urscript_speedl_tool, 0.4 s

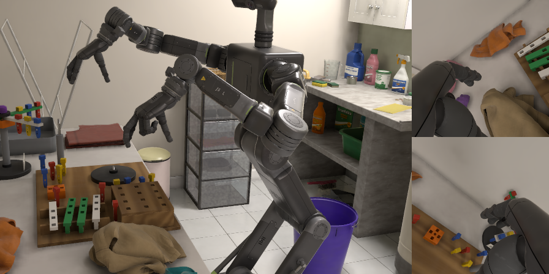R -378 328 1609, 0 100 0, -93 0 -37, 96, tips 15 -12 123, 21 106 124, 4 106 125, -13 107 122, -28 104 102. L -140 417 1257, 0 100 0, 93 0 37, 96, tips 15 12 123, 24 -106 124, 6 -106 125, -10 -40 66, -22 -39 59. Base. Camera 1542, 1 30 95, 100 -4 0

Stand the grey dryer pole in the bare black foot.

speedl(in_tool([-0.005, 0.003, 0.002, 0.00, 0.00, 0.00]), a=5) # right
rq_move(0) # right
set_thumb([0.000, 0.000, 0.000]) # right
set_index([0.000, 0.000, 0.000]) # right
set_middle([0.000, 0.000, 0.000]) # right
set_ring([0.000, 0.000, 0.000]) # right
set_little([0.000, 0.000, 0.000]) # right
speedl(in_tool([0.005, -0.003, 0.000, 0.00, 0.00, 0.00]), a=5) # left
rq_move(1) # left
set_thumb([0.000, 0.000, 0.000]) # left
set_index([0.000, 0.000, 0.000]) # left
set_middle([0.000, 0.000, 0.000]) # left
set_ring([0.000, 0.000, 0.000]) # left
set_little([0.000, 0.000, 0.000]) # left
set_base([0.110, -0.206, -0.497])
